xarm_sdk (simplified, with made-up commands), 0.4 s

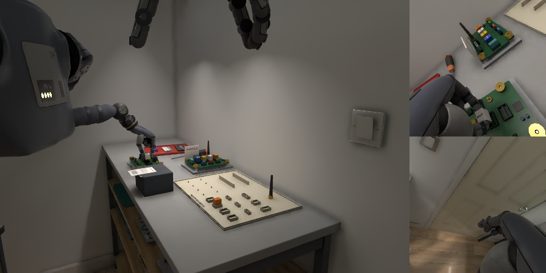R 400 -270 454, 0 0 -100, 100 0 0, 96, tips 15 -12 123, 21 106 124, 4 106 125, -13 107 122, -28 104 102. L 209 641 73, 0 -1 -100, -92 -39 0, 7, tips 15 -31 124, 15 -61 125, 7 -45 63, -10 -43 56, -22 -42 51. Base. Camera 390 -574 414, 6 97 -21, 100 -6 0
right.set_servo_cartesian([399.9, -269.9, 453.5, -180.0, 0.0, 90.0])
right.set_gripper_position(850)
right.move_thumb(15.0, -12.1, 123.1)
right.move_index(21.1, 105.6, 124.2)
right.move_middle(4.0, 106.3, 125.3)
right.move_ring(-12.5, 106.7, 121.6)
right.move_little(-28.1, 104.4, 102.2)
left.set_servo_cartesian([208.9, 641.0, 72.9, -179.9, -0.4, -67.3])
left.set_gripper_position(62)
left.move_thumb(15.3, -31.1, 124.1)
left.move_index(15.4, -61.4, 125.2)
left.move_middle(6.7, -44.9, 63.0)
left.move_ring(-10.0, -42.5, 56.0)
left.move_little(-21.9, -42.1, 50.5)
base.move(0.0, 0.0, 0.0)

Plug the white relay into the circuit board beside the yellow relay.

right.set_servo_cartesian([399.8, -270.0, 453.5, -180.0, 0.0, 90.0])
left.set_servo_cartesian([208.8, 640.0, 65.7, -180.8, -1.1, -68.3])
left.set_gripper_position(0)
left.move_thumb(19.0, -62.4, 110.5)
left.move_index(21.3, -29.8, 109.3)
left.move_middle(6.6, -44.9, 62.9)
left.move_ring(-10.5, -42.0, 56.7)
left.move_little(-21.6, -42.1, 50.4)
